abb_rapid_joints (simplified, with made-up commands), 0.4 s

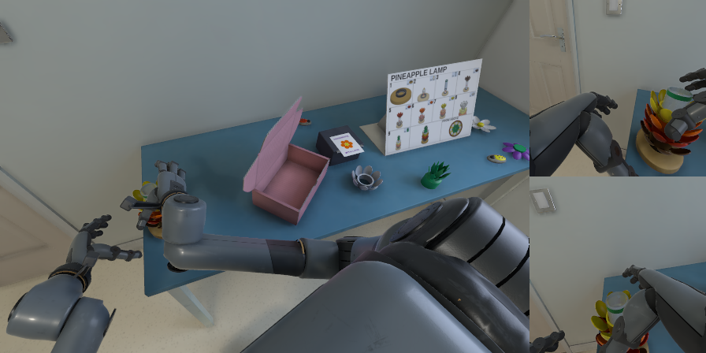R joints 12 20 -48 110 -27 -67 114, 568 -15 142, 51 50 -70, 77 -63 10, 96, tips 17 -37 106, 32 130 106, 6 131 107, -20 130 104. L joints -1 35 -35 116 -1 -40 85, 538 92 85, 27 -63 -73, -95 -29 -10, 96, tips 17 19 119, 30 -112 120, 6 -114 121, -19 -113 118. Torso joints 651. Base. Head -35 50. Camera 113 -44 641, 53 -37 -77, -57 -82 0
T_ROB_R: MoveAbsJ [12.0,20.0,-47.6,110.2,-27.4,-66.7,114.2], v10, fine, tool0;
T_ROB_R: g_MoveTo 96.0;
T_ROB_R: Set_thumb [16.8,-36.7,106.3];
T_ROB_R: Set_index [31.8,129.6,106.1];
T_ROB_R: Set_middle [5.6,130.9,107.2];
T_ROB_R: Set_ring [-20.5,130.5,104.2];
T_ROB_L: MoveAbsJ [-1.5,34.6,-35.4,116.4,-0.5,-39.6,85.1], v10, fine, tool0;
T_ROB_L: g_MoveTo 96.0;
T_ROB_L: Set_thumb [17.0,18.8,118.7];
T_ROB_L: Set_index [29.8,-112.5,120.2];
T_ROB_L: Set_middle [5.6,-113.5,121.2];
T_ROB_L: Set_ring [-18.6,-113.0,117.7];
Set_torso [650.9];
Set_base [0.0,0.0,0.0];
Set_head [-35.1,50.1];

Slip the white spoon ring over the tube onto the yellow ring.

T_ROB_R: MoveAbsJ [9.7,22.4,-45.2,119.1,-25.7,-72.1,110.6], v150, fine, tool0;
T_ROB_R: Set_thumb [16.9,-21.3,117.5];
T_ROB_R: Set_index [29.9,113.8,119.2];
T_ROB_R: Set_middle [5.6,115.3,120.3];
T_ROB_R: Set_ring [-19.0,114.4,116.9];
T_ROB_L: MoveAbsJ [-1.5,34.6,-35.4,116.3,-0.5,-39.5,85.1], v10, fine, tool0;
T_ROB_L: Set_thumb [16.4,18.7,118.2];
T_ROB_L: Set_index [29.8,-112.4,120.3];
T_ROB_L: Set_middle [5.6,-113.5,121.3];
T_ROB_L: Set_ring [-18.9,-113.4,118.0];
Set_head [-34.9,50.1];
